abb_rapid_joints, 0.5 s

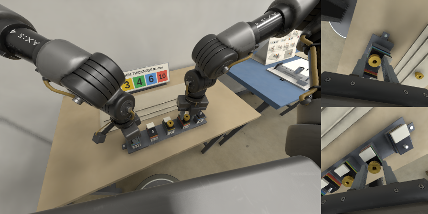R joints 125 25 -120 136 -58 12 -156, 383 -184 950, 0 0 -100, -13 -99 0, 37. L joints 119 6 -104 137 -62 12 156, 328 66 950, 1 0 -100, 91 42 0, 37. Torso joints 672. Base. Head -10 50. Camera 126 -13 1363, 63 -11 -77, -17 -99 0
T_ROB_R: MoveAbsJ [124.8,24.7,-119.9,136.5,-58.1,12.0,-155.7], vmax, fine, tool0;
T_ROB_R: g_MoveTo 37.2;
T_ROB_L: MoveAbsJ [118.9,5.8,-103.6,136.8,-62.1,11.9,155.6], vmax, fine, tool0;
T_ROB_L: g_MoveTo 37.1;
Set_torso [671.8];
Set_base [0.0,0.0,0.0];
Set_head [-9.9,50.5];

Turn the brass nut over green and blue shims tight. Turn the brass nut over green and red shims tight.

T_ROB_R: MoveAbsJ [124.8,24.7,-119.9,136.4,-58.1,12.0,-155.2], vmax, fine, tool0;
T_ROB_R: g_MoveTo 0.2;
T_ROB_L: MoveAbsJ [118.8,5.8,-103.6,136.7,-62.1,11.9,155.6], vmax, fine, tool0;
T_ROB_L: g_MoveTo 0.1;
Set_head [-10.1,50.5];
